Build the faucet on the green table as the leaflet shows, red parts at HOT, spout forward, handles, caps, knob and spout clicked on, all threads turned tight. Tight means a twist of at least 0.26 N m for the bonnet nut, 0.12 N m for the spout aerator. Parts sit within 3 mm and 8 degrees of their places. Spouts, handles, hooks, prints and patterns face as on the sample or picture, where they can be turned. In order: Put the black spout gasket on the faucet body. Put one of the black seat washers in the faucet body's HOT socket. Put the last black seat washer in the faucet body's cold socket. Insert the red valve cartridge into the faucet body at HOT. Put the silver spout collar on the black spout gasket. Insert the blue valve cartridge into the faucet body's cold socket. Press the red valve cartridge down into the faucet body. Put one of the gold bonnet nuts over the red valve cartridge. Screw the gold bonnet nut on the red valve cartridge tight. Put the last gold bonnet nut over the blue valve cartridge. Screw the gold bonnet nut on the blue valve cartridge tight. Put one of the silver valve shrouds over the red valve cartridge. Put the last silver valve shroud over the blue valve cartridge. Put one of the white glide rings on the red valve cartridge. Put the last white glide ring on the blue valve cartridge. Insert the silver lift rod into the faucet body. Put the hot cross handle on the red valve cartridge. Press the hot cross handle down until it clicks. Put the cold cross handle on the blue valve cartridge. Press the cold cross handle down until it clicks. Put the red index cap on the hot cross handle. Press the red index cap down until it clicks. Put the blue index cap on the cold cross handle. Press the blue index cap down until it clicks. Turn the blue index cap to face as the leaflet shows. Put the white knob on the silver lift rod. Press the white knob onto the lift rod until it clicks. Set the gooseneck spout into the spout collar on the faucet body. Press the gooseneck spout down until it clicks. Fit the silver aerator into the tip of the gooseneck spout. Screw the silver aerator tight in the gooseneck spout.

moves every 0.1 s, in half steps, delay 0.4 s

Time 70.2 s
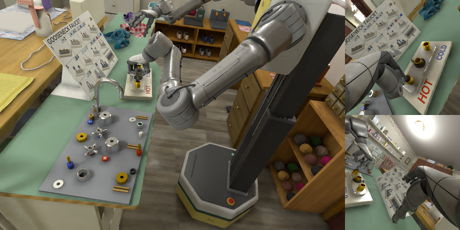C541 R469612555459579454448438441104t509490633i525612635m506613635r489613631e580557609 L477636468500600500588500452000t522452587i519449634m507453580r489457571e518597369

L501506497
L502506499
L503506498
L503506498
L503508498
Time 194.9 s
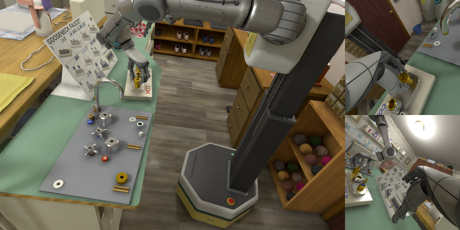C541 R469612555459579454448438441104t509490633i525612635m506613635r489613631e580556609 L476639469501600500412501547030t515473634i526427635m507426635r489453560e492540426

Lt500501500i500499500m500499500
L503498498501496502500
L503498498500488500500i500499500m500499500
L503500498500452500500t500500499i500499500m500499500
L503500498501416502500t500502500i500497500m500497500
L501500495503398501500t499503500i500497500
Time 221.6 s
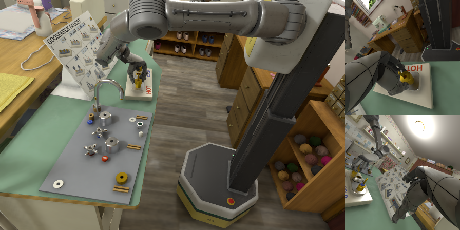C541 R469612555459579454448438441104t509490633i525612635m506613635r489613631e580556609 L476640470500600501421501439025t515470634i526426636m506433634r489453560e491543397

Li500500499
L505498493500502500500t500499500i500499500m500500499
Lt500500499m500499500
Lt499504499i500495500m500495499r500501501
Lt499506500m501492500r500502505
Lt499504501i499498500m501492500r500501506
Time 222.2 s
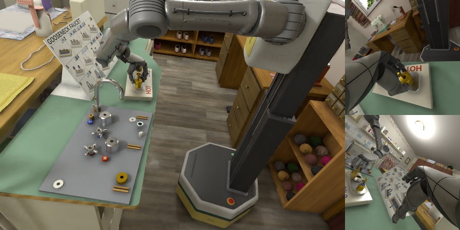C541 R469612555459579454448438441104t509490633i525612635m506613635r489613631e580556609 L476640470500600500420500440030t515473634i527424636m506430635r489453560e491542397

Lt500501501i499501500m500496501r500501506
Lm500500501r500501506
Lt500499500
Lt500499500m500501500r500501503
hold
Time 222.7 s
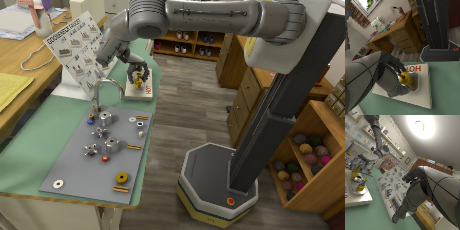C541 R469612555459579454448438441104t509490633i525612635m506613635r489613631e580556609 L476640469500600500420500441042t514479634i526420636m507420635r489455565e491542397

hold
L502474499t500502500i500498500m500498500
L501446495t499504500i500496500m500496500
L501426478500496500500
L504420456500488500500
L505440428500466500500
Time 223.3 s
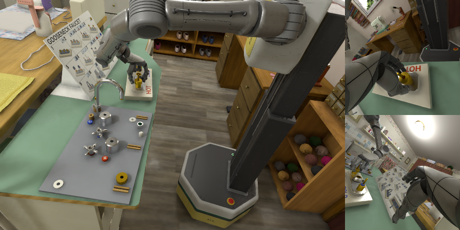C541 R469612555459579454448438441104t509490633i525612635m506613635r489613631e580556609 L476640469500600500420500441040t514477634i526421636m507421635r489457571e491542397

L504468403499442498500
L503482382501432497500
L504486371502430499500
L506488367500430500500e578472376
L507490369500430500500e587474387
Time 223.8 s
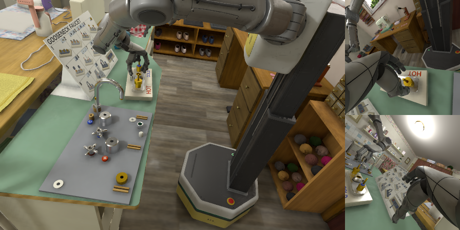C541 R469612555459579454448438441104t509490633i525612635m506613635r489613631e580556609 L476623461499600500427500431048t513481634i526417636m507417635r489457571e495529384

L506496371500430500500e589482402
L505502370500430500500
L504508371500432500500
L505516370499432498500e592506431
L505520370499432498500
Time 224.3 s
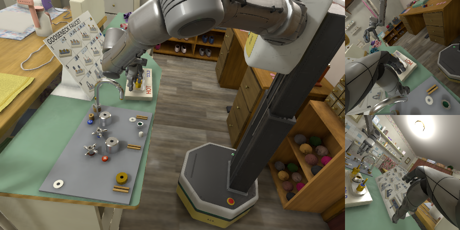C541 R469612555459579454448438441104t509490633i525612635m506613635r489613631e580556609 L477620427500600500485500401048t513481634i526417636m507417635r489457571e515521348

L506524374498432501500
L505524393498442501500
L505524414498454501500
L503524425498458501500
L502520432498464501500
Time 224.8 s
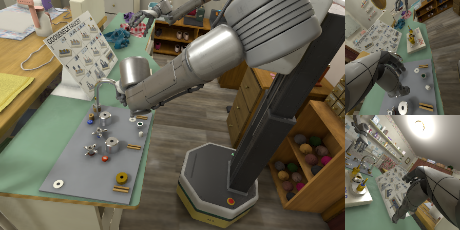C541 R469612555459579454448438441104t509490633i525612635m506613635r489613631e580556609 L478624388501600501554500416048t513481634i526417636m507417635r489457571e545520324

L504516442498470501500
L505516453500474500500
L504514456501476502500
L503514454499474503500
L505516449499470503500
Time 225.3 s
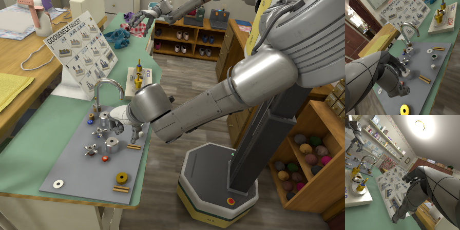C541 R469612555459579454448438441104t509490633i525612635m506613635r489613631e580556609 L478629367501600500582500443048t513481634i526417636m507417635r489457571e555521320

L506520439501464502500
L507524440500468500500
L506530462498482501500
L506528483
hold
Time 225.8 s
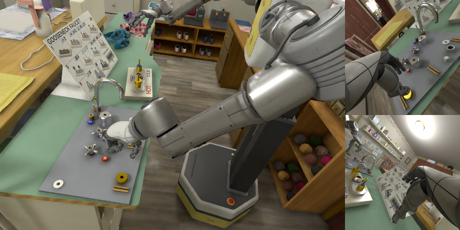C541 R469612555459579454448438441104t509490633i525612635m506613635r489613631e580556609 L478633354500600500594500466048t513481634i526417636m507417635r489457571e560524317

L504502500500500500500
hold
hold
hold
hold
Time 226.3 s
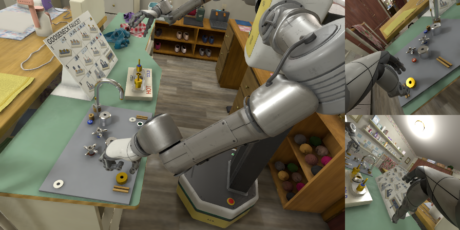C541 R469612555459579454448438441104t509490633i525612635m506613635r489613631e580556609 L479640345500600500598500481048t513481634i526417636m507417635r489457571e561529316

L506496499
hold
hold
L504498500
hold
L504500500
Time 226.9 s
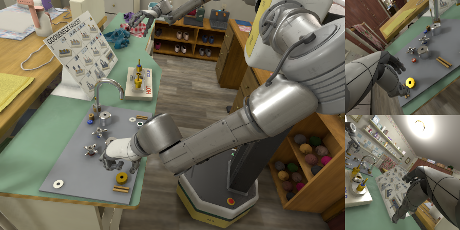C541 R469612555459579454448438441104t509490633i525612635m506613635r489613631e580556609 L479640345500600500598500481048t513481634i526417636m507417635r489457571e561529316

L502514499
L500534496
L500548496
L501550497
L502542499
L502528499
L503512501
